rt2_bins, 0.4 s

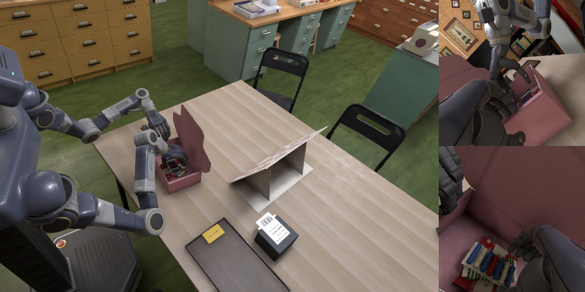R 512 10 73, 0 0 -100, 100 -2 0, 55, tips 15 12 124, 21 82 126, 4 82 126, -12 82 122, -27 84 109. L 515 162 80, 10 -55 -83, 6 83 -55, 30, tips 15 -24 125, 21 -69 125, 4 -69 125, -12 -70 122, -27 -72 110. Base. Camera 197 -702 992, 43 55 -71, 85 -52 11

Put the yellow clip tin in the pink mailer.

0 116 81 157 128 127 132 109 128 128 128 128 128 128 128 128 128 128 128 128 128 128 128 128 128 128 128 128 128 179 128 128 128 128 128 128 128 128 128 128 128 128 128 128 128 128 128 128
